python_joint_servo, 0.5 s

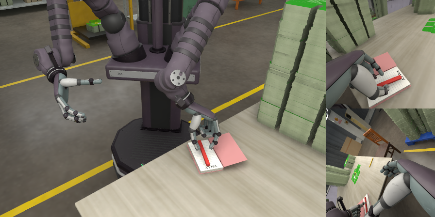R joints 2 26 -15 130 -73 -50 121, 596 -126 192, 13 98 -13, 89 -17 -43, 114, tips 15 -24 137, 21 109 141, 4 109 141, -13 110 136, -28 111 118. L joints 0 45 7 95 101 -70 -12, 616 248 47, 40 11 -91, 26 -97 0, 14, tips 15 -20 140, 15 -64 141, 6 -35 79, -9 -32 70, -22 -32 62. Torso joints 466. Camera 1272 195 640, -82 -11 -57, -13 99 0
right.servo_j([0.037, 0.459, -0.264, 2.269, -1.269, -0.870, 2.109])
right.gripper.move(0.114)
right.move_thumb(0.015, -0.024, 0.137)
right.move_index(0.021, 0.109, 0.141)
right.move_middle(0.004, 0.109, 0.141)
right.move_ring(-0.013, 0.110, 0.136)
right.move_little(-0.028, 0.111, 0.118)
left.servo_j([0.002, 0.780, 0.130, 1.663, 1.756, -1.223, -0.204])
left.gripper.move(0.014)
left.move_thumb(0.015, -0.020, 0.140)
left.move_index(0.015, -0.064, 0.141)
left.move_middle(0.006, -0.035, 0.079)
left.move_ring(-0.009, -0.032, 0.070)
left.move_little(-0.022, -0.032, 0.062)
torso.move(0.466)

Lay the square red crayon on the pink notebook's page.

left.servo_j([-0.020, 0.570, 0.175, 1.779, 1.835, -1.296, -0.283])
left.gripper.move(0.015)
left.move_index(0.015, -0.063, 0.141)
left.move_middle(0.006, -0.035, 0.080)
